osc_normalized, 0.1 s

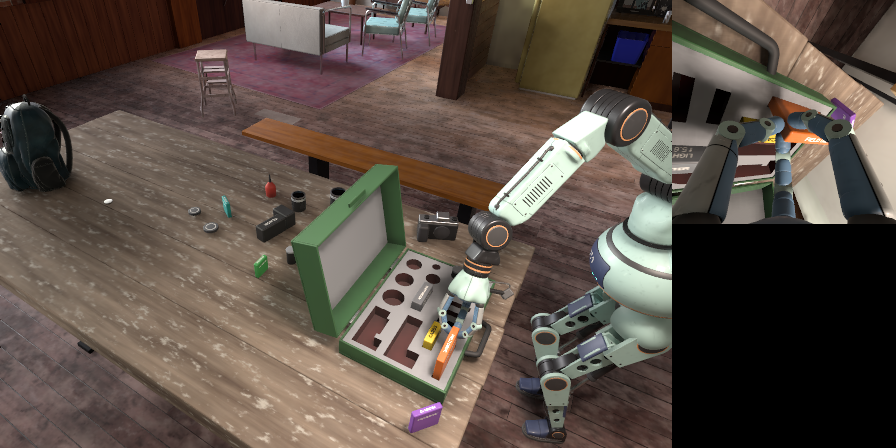R 484 431 103, 12 38 -92, 28 87 40, 9, tips 0 -8 144, 13 6 145, -13 6 145. Base. Camera 613 1154 921, 18 -78 -60, -97 -23 1

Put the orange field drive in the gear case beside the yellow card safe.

[0.000, 0.000, -0.014, 0.000, 0.000, 0.000, 0.78, 0.000, 0.000, 0.000, 0.000, 0.000, 0.000, 0.000, 0.000, 0.000, 0.000, 0.000, 0.000]
